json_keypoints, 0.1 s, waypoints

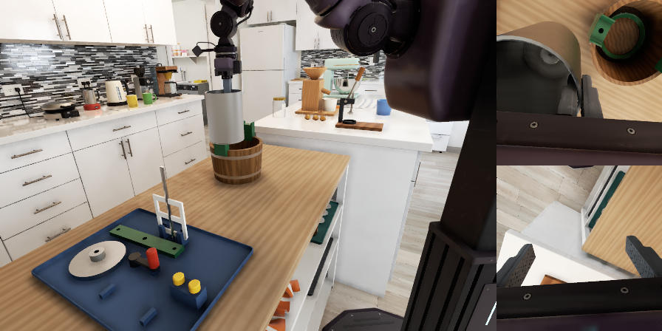R 374 -36 426, 0 0 -100, 0 100 0, 110. L 338 510 324, 0 0 -100, 98 -22 0, 4. Base. Camera -503 495 440, 92 -4 -38, -6 -100 -3
{"right": {"points": [374.6, -35.7, 546.1, 374.3, -100.9, 426.2, 374.3, 29.1, 425.9]}, "left": {"points": [338.6, 510.0, 443.7, 349.9, 507.7, 323.7, 326.5, 513.0, 323.8]}, "base": [0.0, 0.0, 0.000]}

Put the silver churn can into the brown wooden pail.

{"right": {"points": [373.8, -36.2, 545.5, 373.6, -101.3, 425.6, 373.6, 28.7, 425.5]}, "left": {"points": [414.6, 489.1, 466.0, 423.7, 486.4, 346.0, 405.2, 493.9, 346.0]}, "base": [0.0, -0.1, 0.000]}
